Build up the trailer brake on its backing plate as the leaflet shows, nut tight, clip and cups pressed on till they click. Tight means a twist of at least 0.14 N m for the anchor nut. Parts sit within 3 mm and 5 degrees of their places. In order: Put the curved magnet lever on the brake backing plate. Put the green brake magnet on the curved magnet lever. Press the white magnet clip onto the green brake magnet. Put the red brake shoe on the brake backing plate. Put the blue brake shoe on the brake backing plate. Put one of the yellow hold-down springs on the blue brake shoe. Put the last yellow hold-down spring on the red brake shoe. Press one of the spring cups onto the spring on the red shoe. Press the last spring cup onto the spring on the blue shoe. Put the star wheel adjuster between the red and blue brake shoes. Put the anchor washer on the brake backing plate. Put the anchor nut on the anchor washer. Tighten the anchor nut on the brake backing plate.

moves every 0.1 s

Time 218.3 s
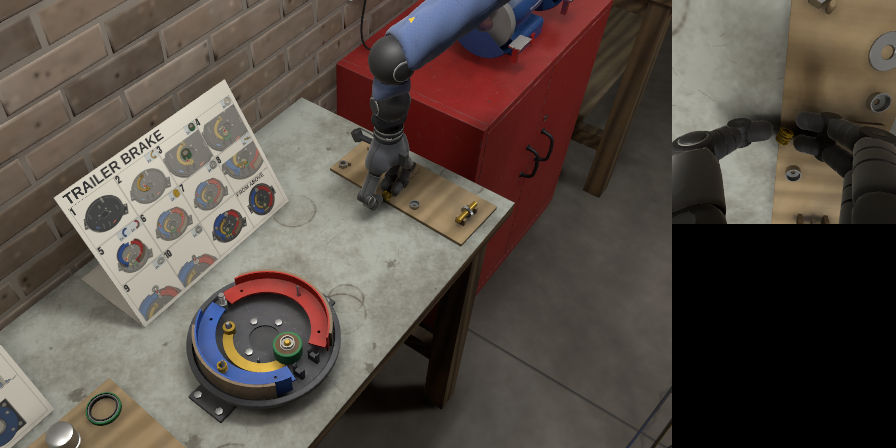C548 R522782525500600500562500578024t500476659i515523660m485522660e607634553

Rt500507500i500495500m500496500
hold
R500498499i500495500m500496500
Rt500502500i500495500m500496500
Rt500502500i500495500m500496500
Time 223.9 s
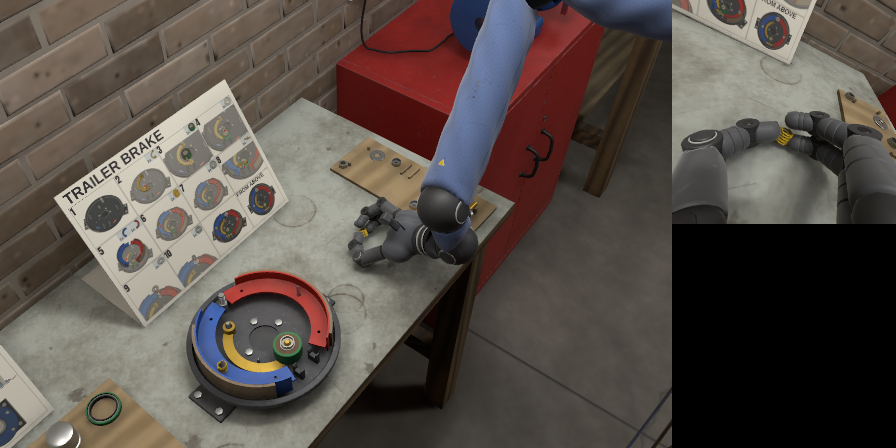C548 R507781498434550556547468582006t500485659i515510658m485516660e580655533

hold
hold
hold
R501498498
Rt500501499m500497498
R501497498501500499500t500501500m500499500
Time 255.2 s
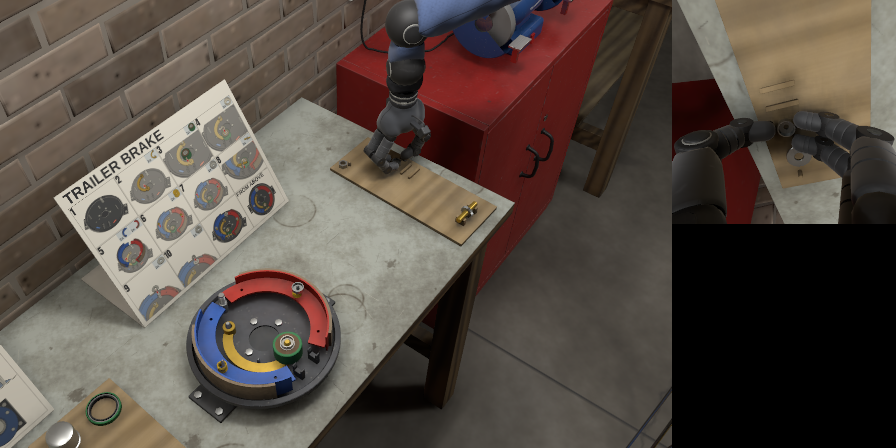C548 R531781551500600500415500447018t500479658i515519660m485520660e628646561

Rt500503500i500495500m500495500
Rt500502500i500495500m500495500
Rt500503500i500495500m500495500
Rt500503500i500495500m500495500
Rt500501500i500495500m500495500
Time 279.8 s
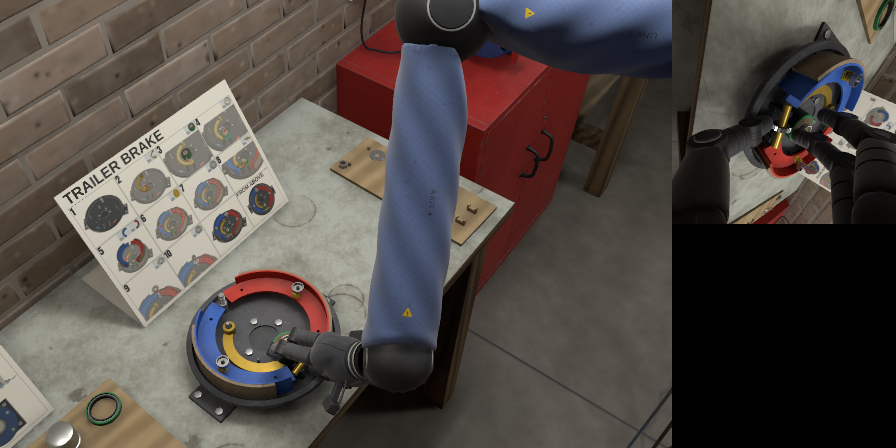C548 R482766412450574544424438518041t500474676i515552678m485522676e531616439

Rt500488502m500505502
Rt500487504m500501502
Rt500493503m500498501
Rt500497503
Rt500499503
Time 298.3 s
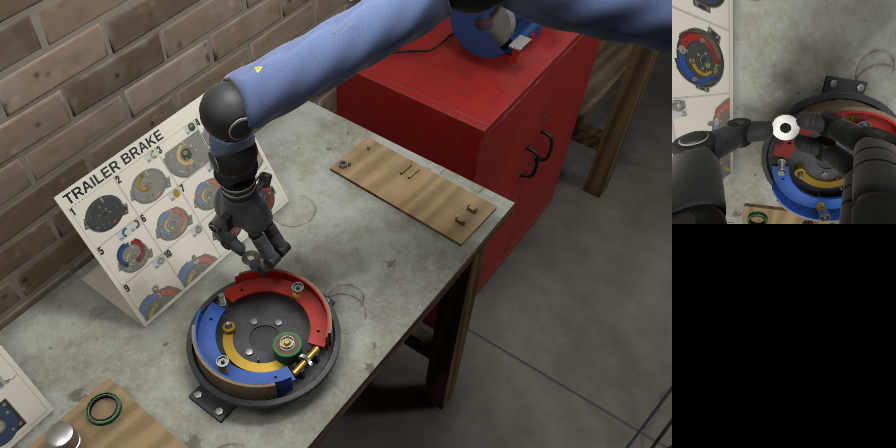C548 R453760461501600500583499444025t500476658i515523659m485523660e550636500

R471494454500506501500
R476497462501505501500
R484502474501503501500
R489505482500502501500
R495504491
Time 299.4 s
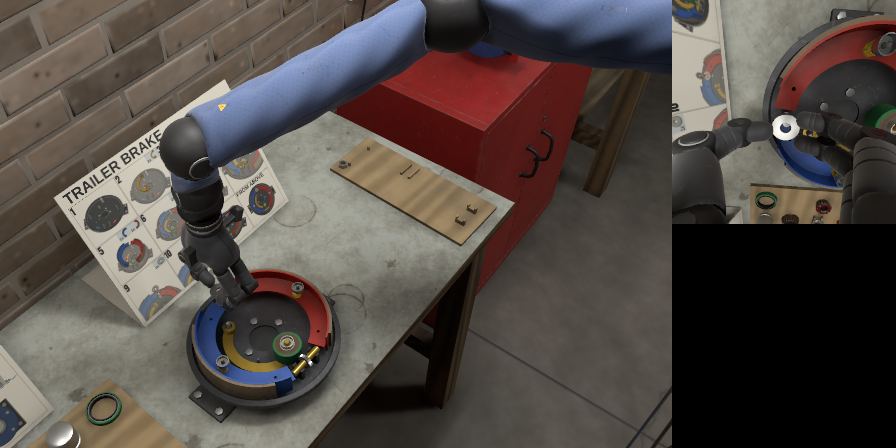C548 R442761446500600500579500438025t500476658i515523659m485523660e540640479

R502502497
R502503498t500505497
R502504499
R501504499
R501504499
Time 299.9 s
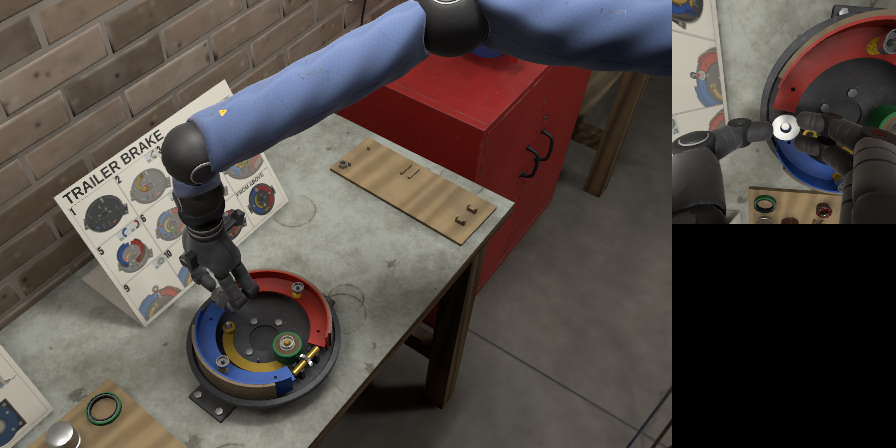C548 R442764445500600500579500438025t500476658i515523660m485523660e540641479

R501504499
R501504498
R501504498
R502504498
R502504499
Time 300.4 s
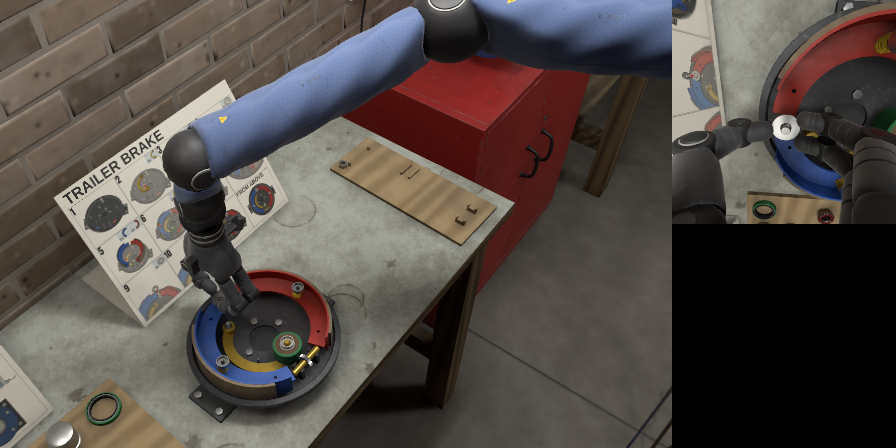C548 R442767445500600500579500438025t500476658i515523660m485523660e540643478

R501503499
R501503498
R501502498
R501502499
R501502499
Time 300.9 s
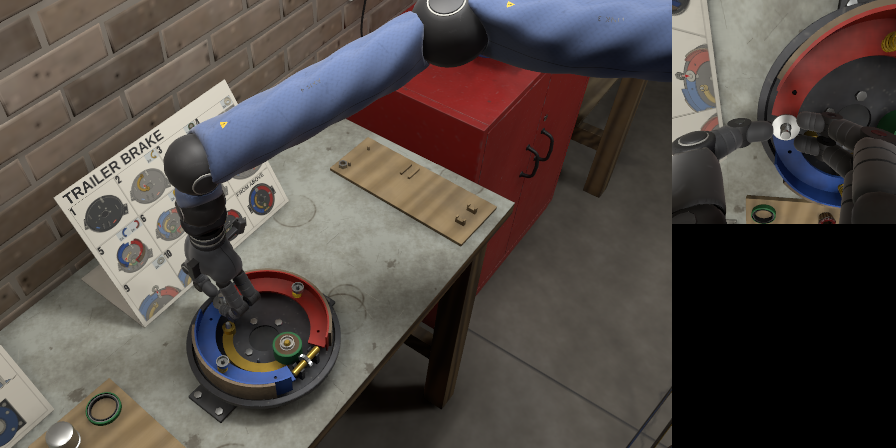C548 R442769445500600500579500438025t500476658i515523660m485523660e540645478

R501502498
R501502498
R501498499
hold
hold
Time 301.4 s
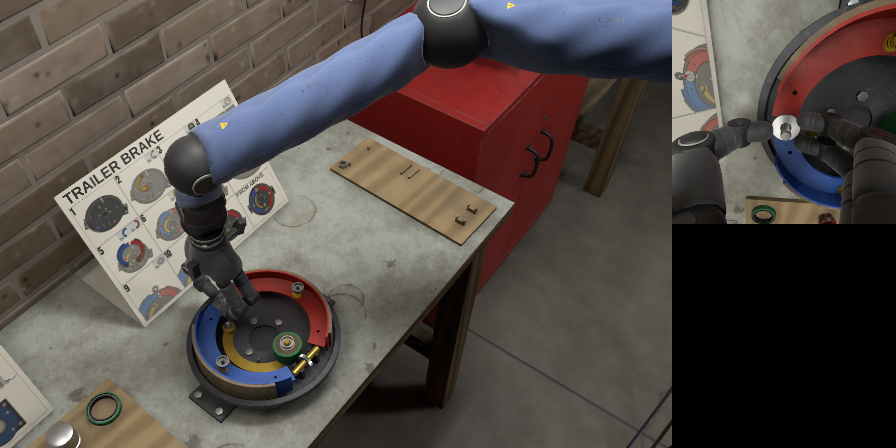C548 R442769445500600500579500438025t500476658i515523660m485523660e540645477

hold
hold
hold
Rt500504499
Rt500502500i500498500m500498500
Rt500499500i500501500m500501500
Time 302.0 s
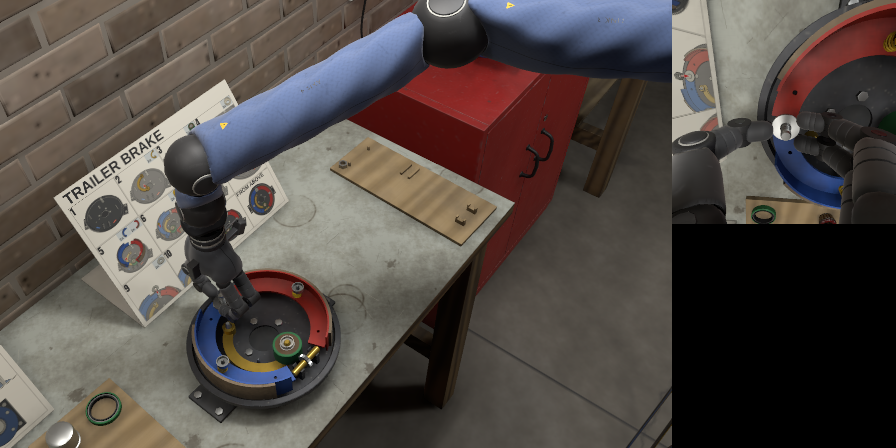C548 R442769445500600500579500438025t500476658i515523660m485523660e540645478

Rt500498500i500502500m500502500
Ri500503500m500503500
Rt500497500i500502500
Rt500498500
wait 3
R501498498
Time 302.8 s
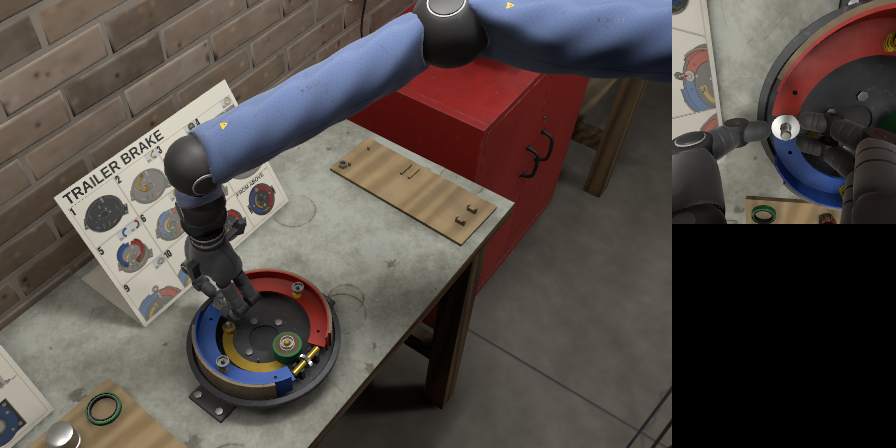C548 R442769445500600500579500438031t500473658i515526660m485526660e540645478

R501492498
R502485499
R502481499
R501481499
R500486499
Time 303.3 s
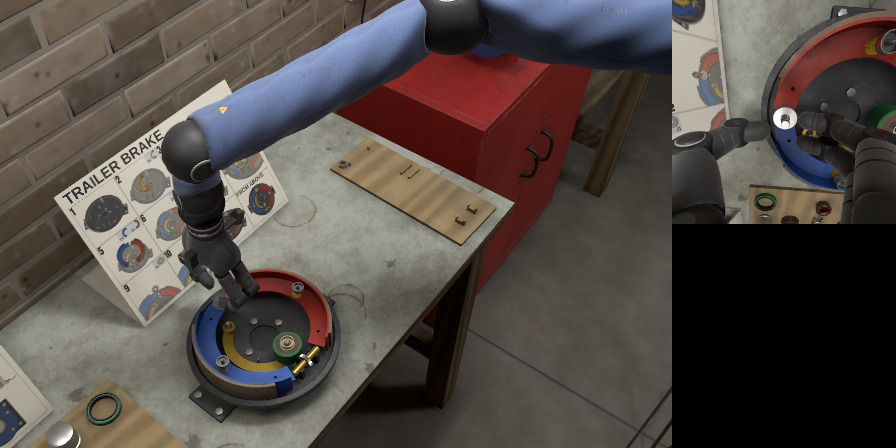C548 R442762445499600500579500438031t500473658i515526660m485526660e540641480

R501495499
hold
hold
hold
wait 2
R502499499
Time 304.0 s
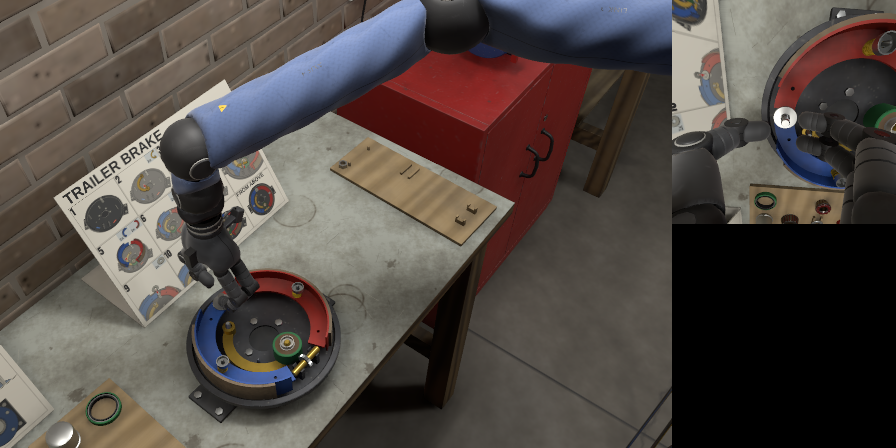C548 R442761445500600500579500438031t500473658i515526660m485526660e540640480

hold
hold
R506489508500502500500t500502500i500499500m500498500e502494506
R513481520500504500500m500499500e506481519
R521485536500509500500t500504499i500498499m500497499e514485533
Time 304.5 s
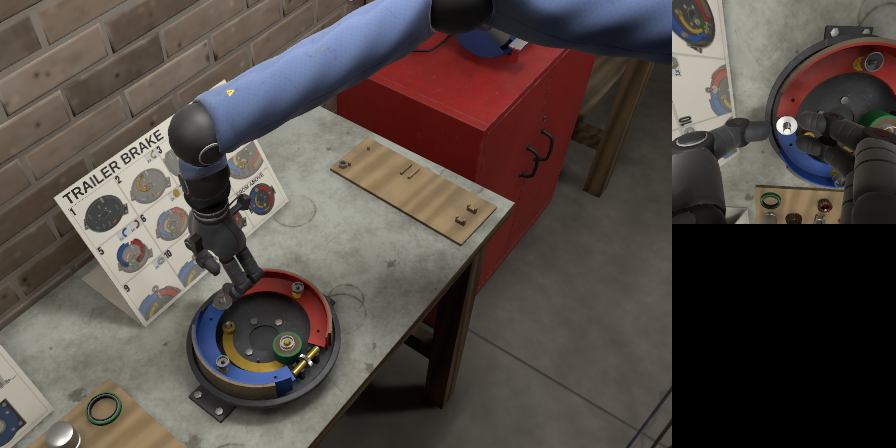C548 R446757452499600500576501434028t500474658i515525660m485525660e542635485

R528496549500514500500t500501500i500499500m500499500e521498543
R530502554499518499500t500502499i500498499m500498499e525506544
R529503554499520499500t500498501i500501501m500500501e526507541
R529505553500522499500t500501500i500499500m500499500e527508538
R529505552500524500500t500499501i500500501m500500501
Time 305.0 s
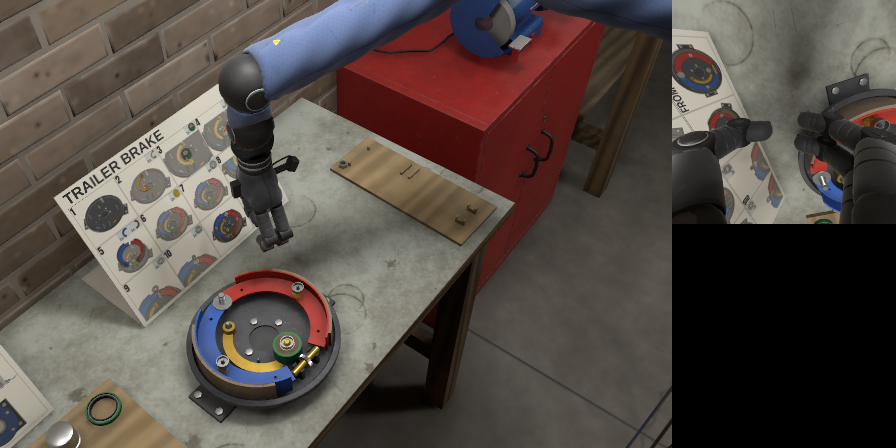C548 R462759482500600500546500411026t500476658i515524660m485523660e558635512

R529504552500525500500
R530505553500525499500
R529504555500526499500
R530505554500526500500e530507529
R530505553500525500500
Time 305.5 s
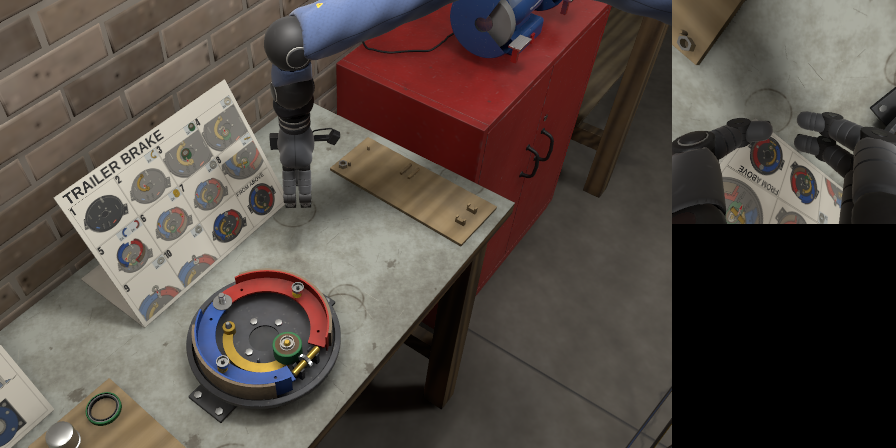C548 R478763513500600500498500400026t500475659i515524660m485524660e577639532

R529504554500524500500
R529504553500523500500
R529504552500521500500
R528506552500518499500e524505515
R526508548501514499500
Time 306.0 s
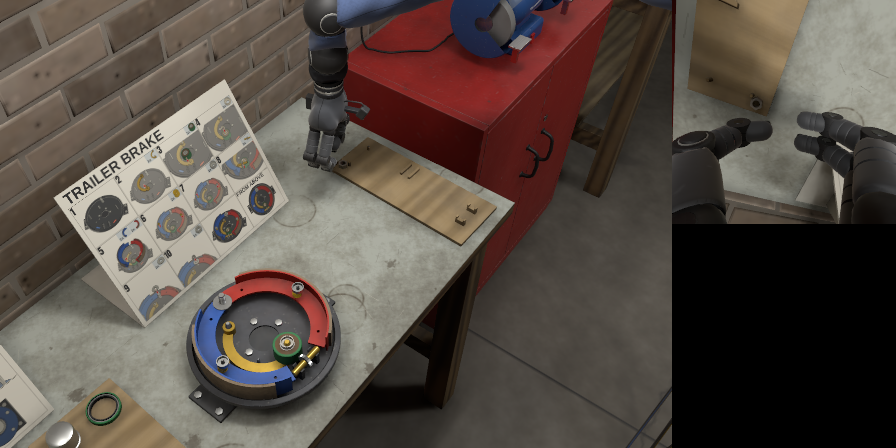C548 R494767543500600499459500409026t500475659i515524660m485524660e594643545

R520509535501510500500
R513510521500506500500
R507507509
hold
R501498499501500500500
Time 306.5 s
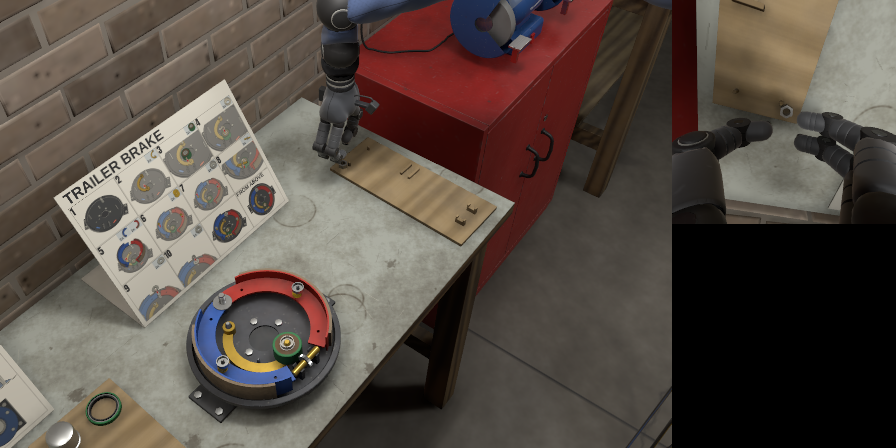C548 R498771551500600499452500412026t500475659i515524660m485524660e600645548

hold
hold
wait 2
R500498498
hold
hold
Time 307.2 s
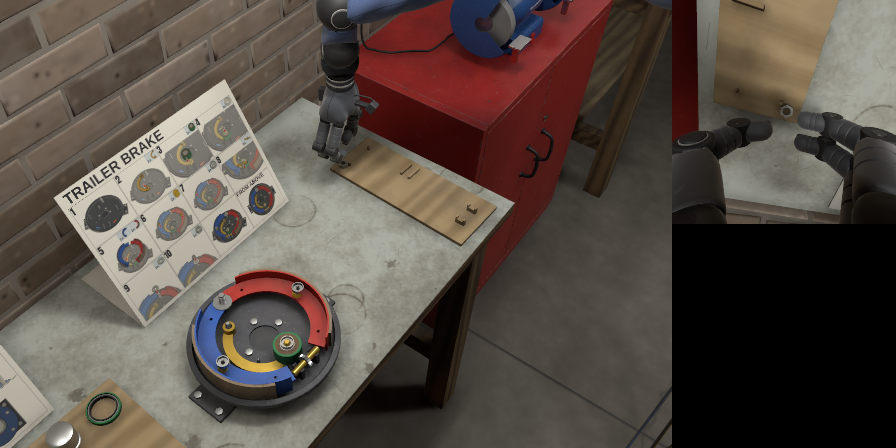C548 R498771551501600500452500412026t500475659i515524660m485524660e600645548

hold
R503506497500502501500
R505514496500503501500
R505518496
R503517497500502500500
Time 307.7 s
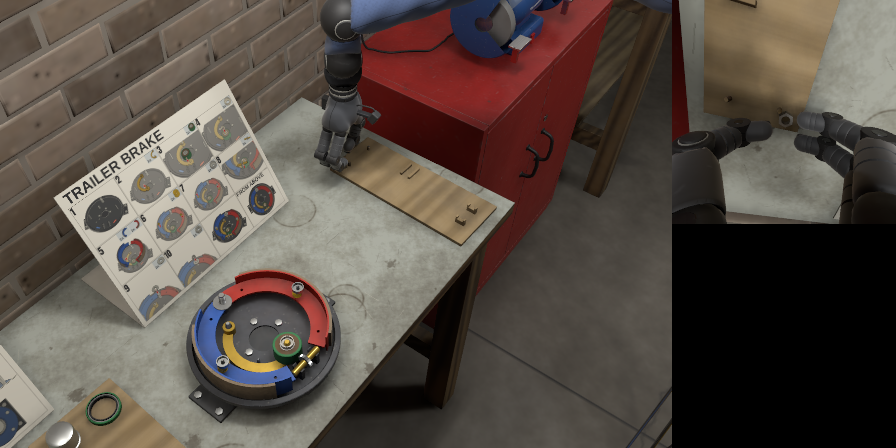C548 R499777550500600500449500414026t500475659i515524660m485524660e600648548

R502514497
R501509498
R501504498
hold
hold
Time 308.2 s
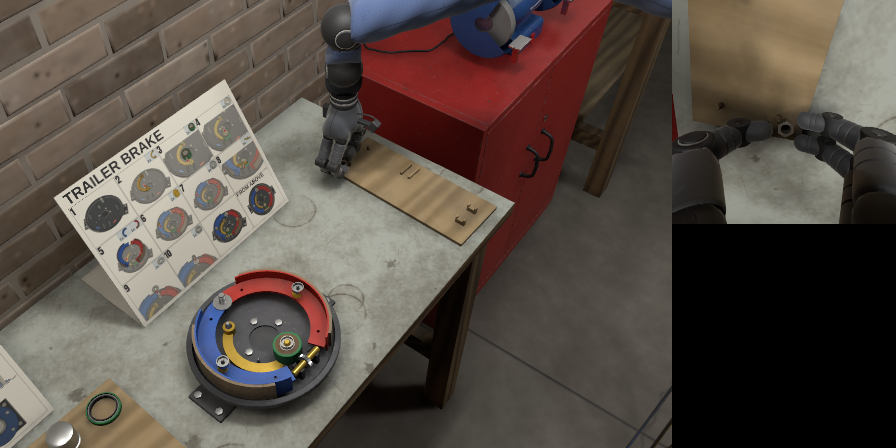C548 R500781550500600500448500414026t500475659i515524660m485524660e600651547

hold
Rt500505500i500495500m500495500
hold
Ri500495500m500494500
Rt500503500i500495500m500494500
Rt500503500i500495500m500495500
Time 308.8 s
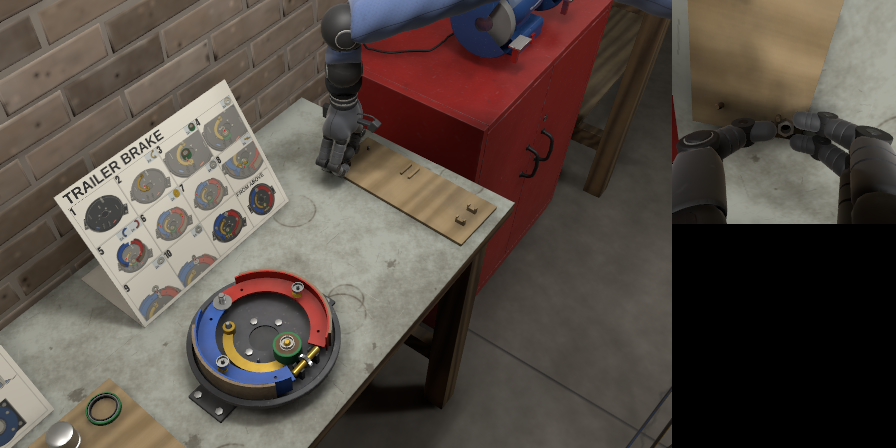C548 R500781550500600500448500414017t500480659i515519660m485518660e600651547

Rt500503500i500495500m500494500
R501498499t500503500i500495500m500494500
Rt500504500i500495500m500494500
Rt500501500i500495500m500494500
Rt500499499i500494499m500499499
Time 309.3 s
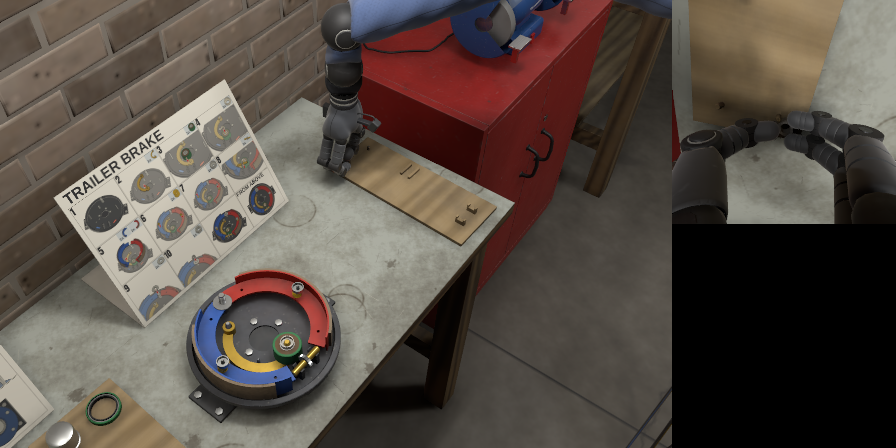C548 R500781550500600500449500414007t500483659i515513661m485511662e600651547

Rt500501499i500498499m500498498
Rt500505498i500498498m500497498
Rt500507497i500498498m500496498
Ri500497498
Ri500496497m500495497
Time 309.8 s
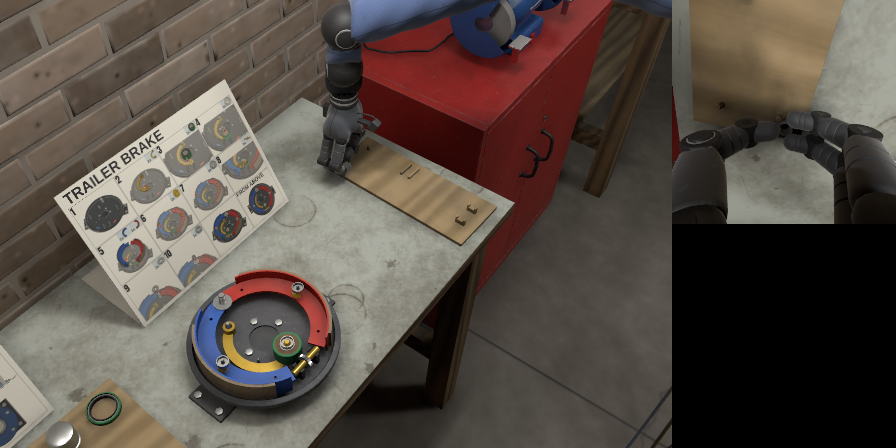C548 R500781550500600500448500414006t500483658i515512661m485511661e600651547

Ri500495497
Rt500506497m500494497
hold
Ri500494497
R499492495501498500500
R495479488501494500500
R487473474500484501500e487485495
R478477457500469500500e475484486
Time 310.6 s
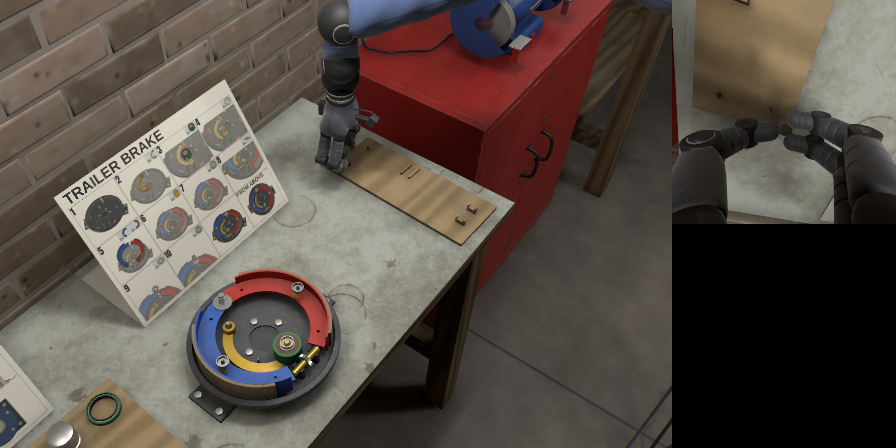C548 R497775545499600500460500409006t500483659i515512661m485510661e598647547

R473483448500457499500e465487478
R473488449500451499500e462488475
R474489452500449500500e463487475
R477491456499449500500
R479491458499449499500
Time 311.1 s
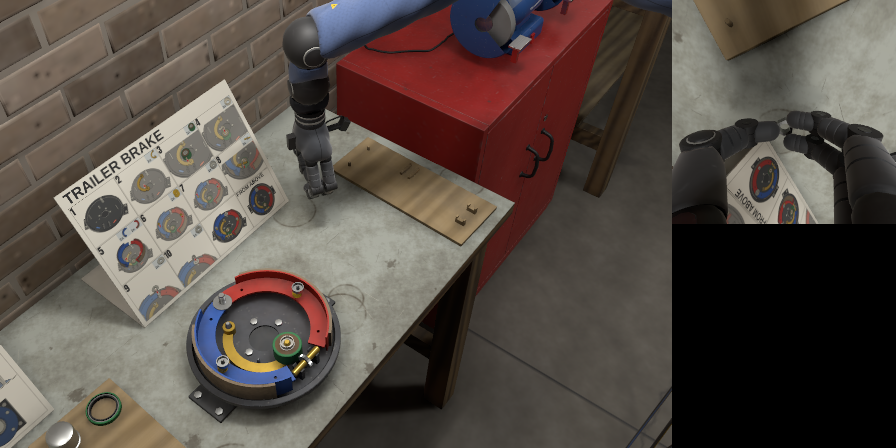C548 R482769518500600499548499412006t500483659i515512661m485510661e580638535

R480491460500449499500
R480491461500449500500
R480492460500449500500e468485468
R481492461501450500500e468482466
R480491461501448500500
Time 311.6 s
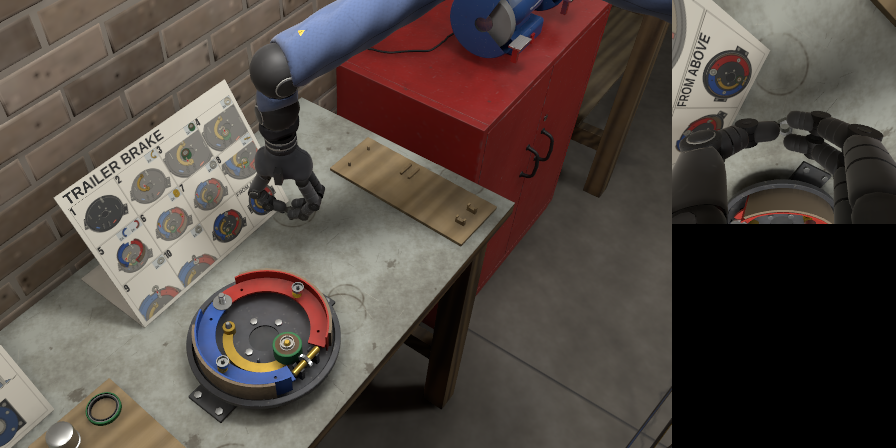C548 R470765497502600500600498492006t500483659i515512661m485510661e563628519

R481492462501449499500
R480492460500449499500
R480492459500449499500
R479491458501449500500
R479491456501449500500
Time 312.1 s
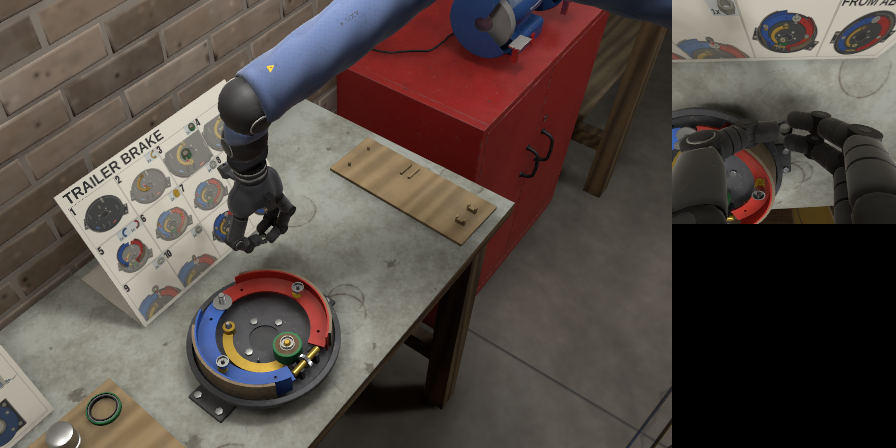C548 R459762475503600504561496579006t500483659i515512661m485510661e549619497

R477490454501449500500e475485448
R475491452501451500500e478495451
R474492450501455501500e482512460
R479497456501464501500e485516465
R485503468500477501500
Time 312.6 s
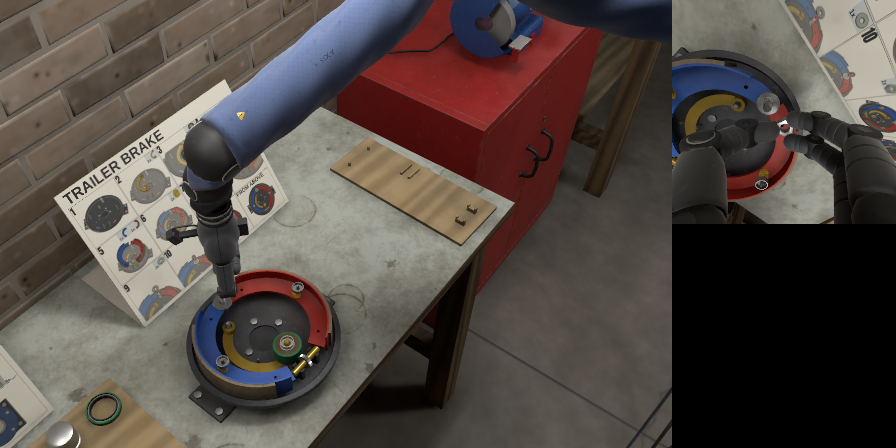C548 R445758450499600506478494597006t500483659i515512661m485510661e538616474

R491505481500488500500
R497502493500496500500
R501499497500499501500
hold
hold
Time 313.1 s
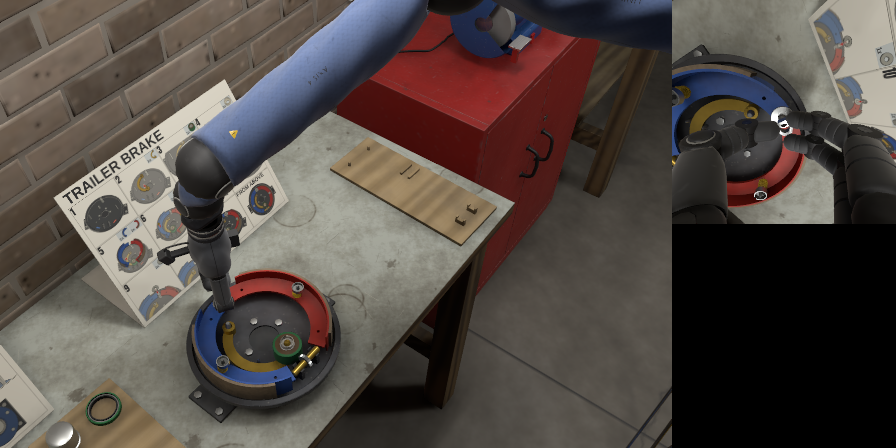C548 R442760445498600506467494594006t500483659i515512661m485510661e537617469

R501499499
hold
R501500499
hold
hold
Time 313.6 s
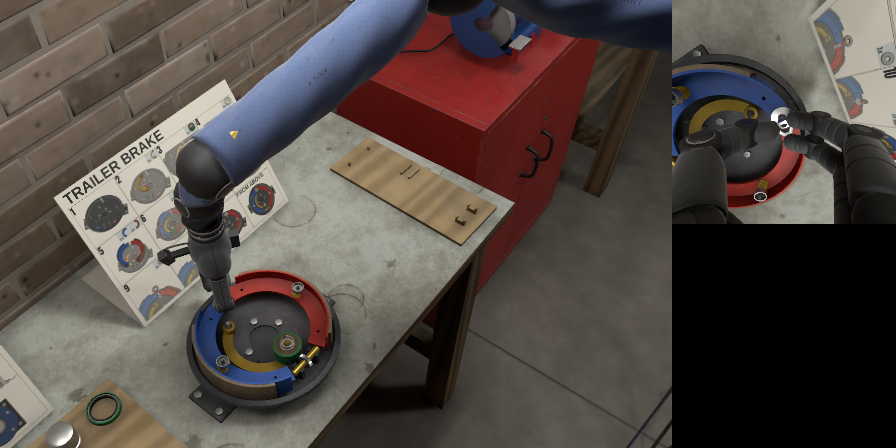C548 R442760445498600505467494594006t500483659i515512661m485510661e537618469

hold
R502499499
R504500499
R504502498
R502503498
R501504499
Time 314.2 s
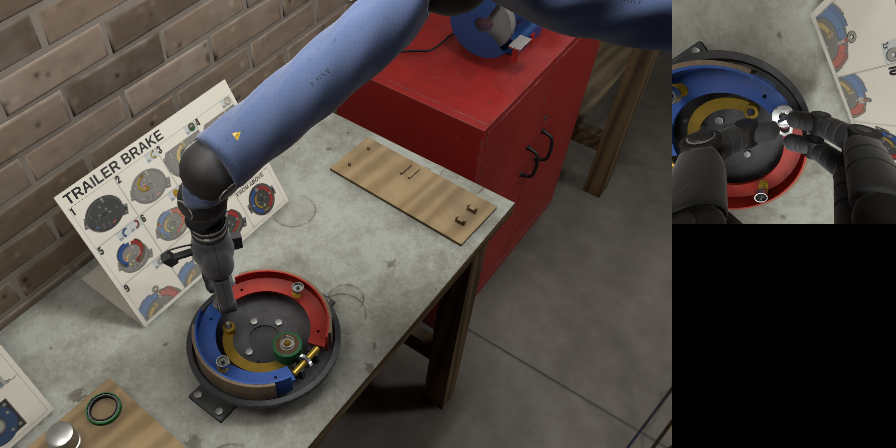C548 R443762445498600505467494594006t500483659i515512661m485510661e537618470

R501504499
R501504499t500505498i500494496
R501503499t500504499m500495497
R501502499i500495497
R501501499
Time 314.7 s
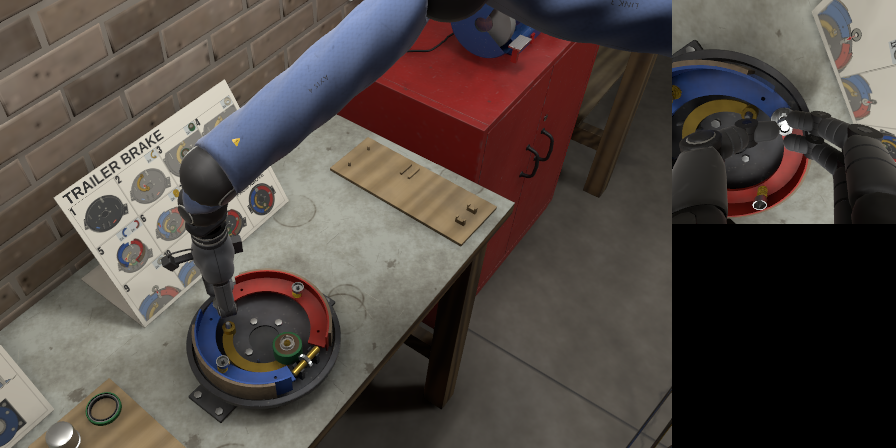C548 R443764445498600505467494594006t500483659i515512661m485510661e536620469

R502501499
R502502499
R502502499
R502502499t500505498i500494496
R502503499m500494497
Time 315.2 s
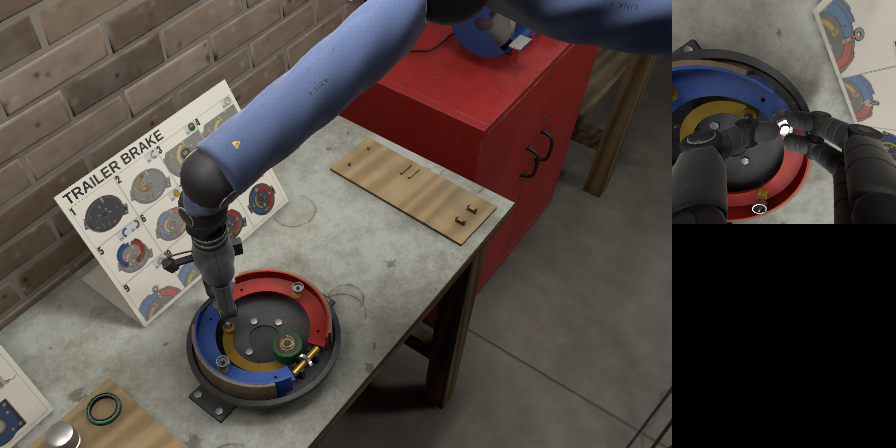C548 R443765445498600505467494594006t500483659i515512661m485510661e536621469

R501498499t500506498i500493496
hold
Ri500493495m500494496
hold
hold
hold
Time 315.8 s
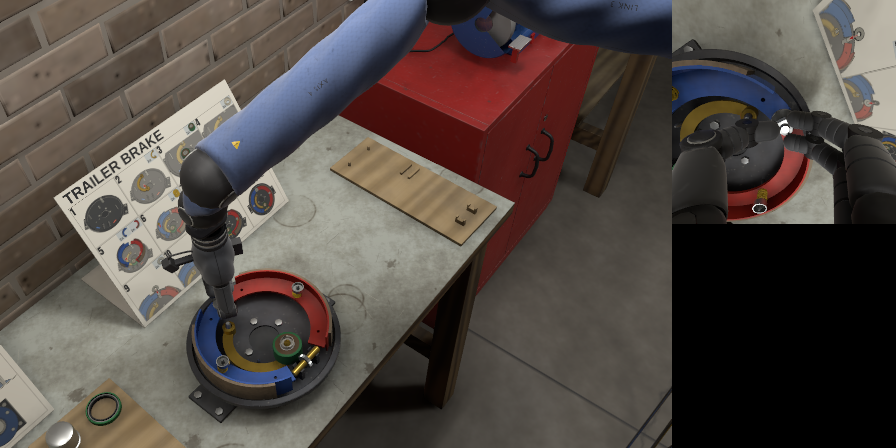C548 R443765445498600505467494594005t500484659i515512661m485510661e536621469

R502499500499509500500t500505498i500494496m500495497
R502499500497522499500
R501499500496538499500t500504498
R501499499496550500500
R501499499498556501500t500505498i500493496m500494497
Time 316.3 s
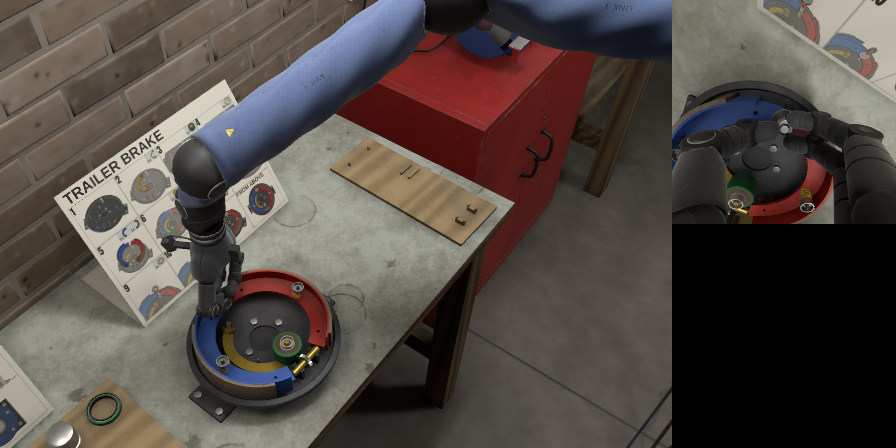C548 R443765445500600500531500595006t500483659i515512660m485510661e538628474

R501499499499555500500t500506497
R501499499499554500500
R500500499500553500500i500494496
R500500499500553499500
R500500499500552500500
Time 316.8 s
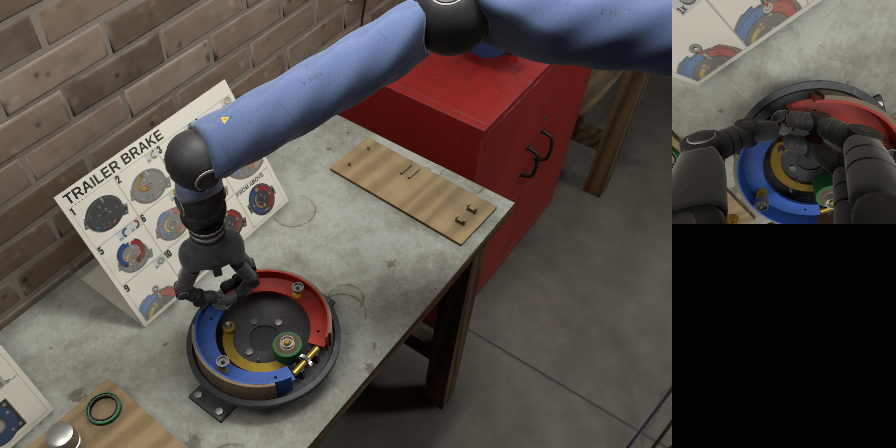C548 R443765445500600500595500531005t500483659i515512660m485510661e540640478

R501500500500551500500
R501500501500550500500
R501500501500549500500
R502500501500550500500
R502500501499550499500
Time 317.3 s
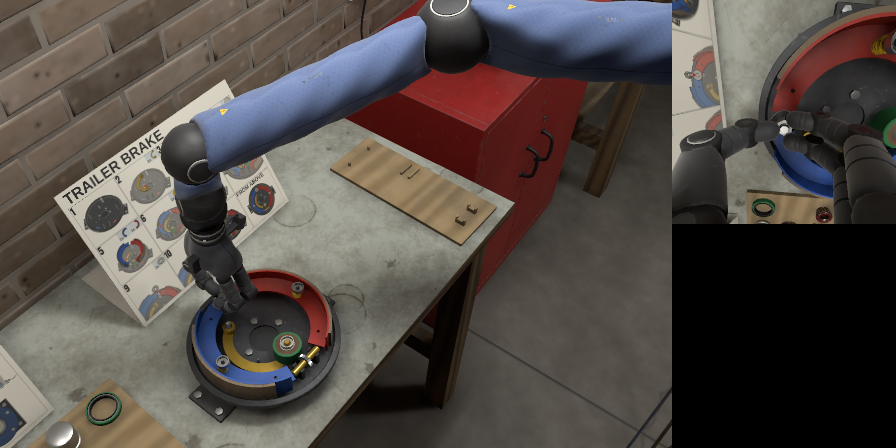C548 R443765445500600500573500432005t500483659i515512660m485510661e541649480

R502500501499549499500e501514494
R502500501500550500500
R503500500500550500500
R503500500500550500500
R503500500500549499500
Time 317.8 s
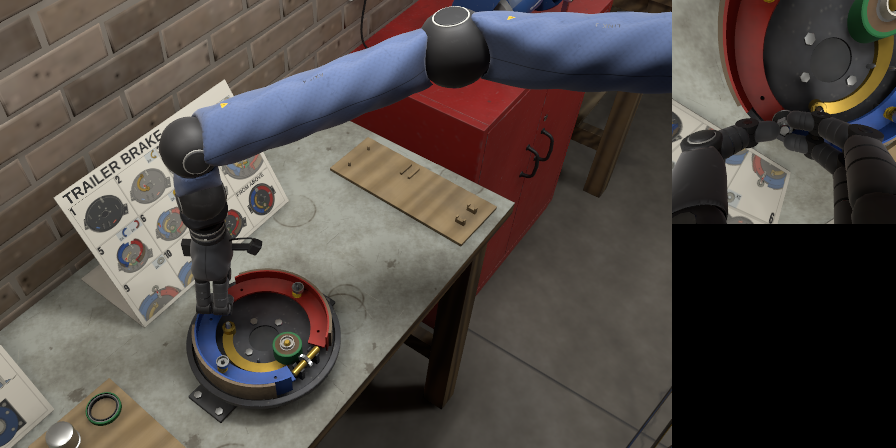C548 R443766445499600500486500401005t500484659i515513660m485511661e543656481

R503500500500548499500
R503500500500548500500
R503500499500548500500e500510494
R503500499500548500500
R503500499500547500500
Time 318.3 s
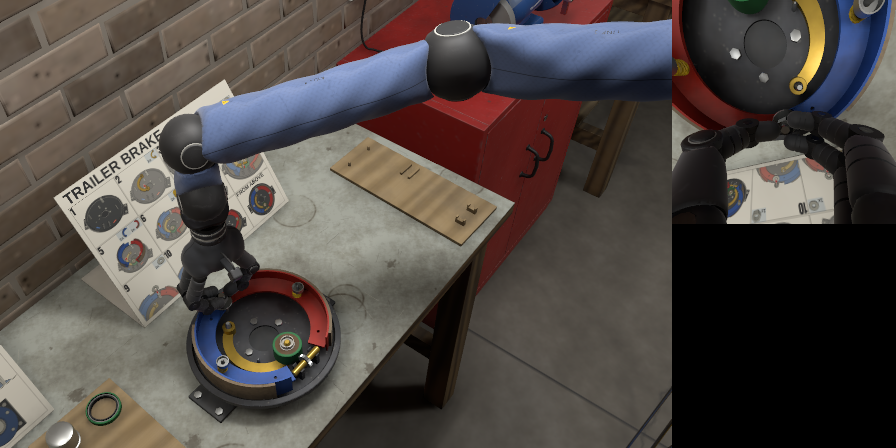C548 R443766445499600500412499452005t500484659i515513660m485511661e544662480

R502500499499545499500e499505492
R502500499499546499500e497501492
R502500499500546500500e497500494
R502500499500545500500
R502500499500535500500e498501494
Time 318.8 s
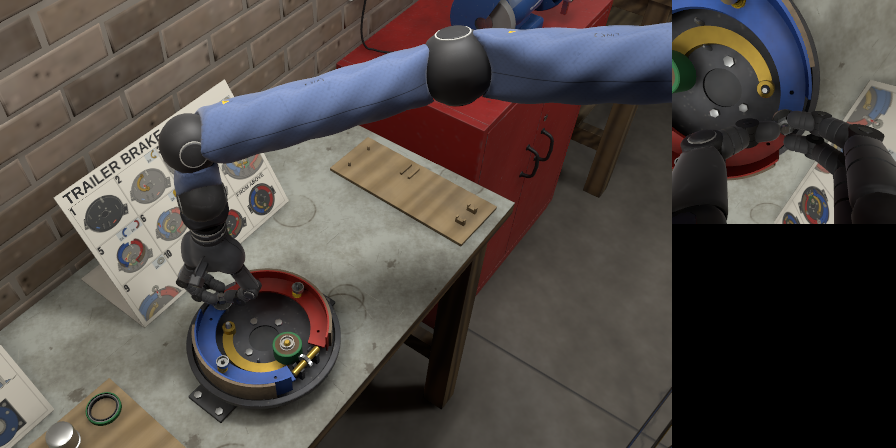C548 R443766445500600500404500529005t500484659i515513660m485511661e544664480

R502500499500516500500
R502500499500504500500
hold
hold
R502500499500498500500t500503498i500497498m500497498
R502499500500496500500t500501500i500499500m500499500e496495495
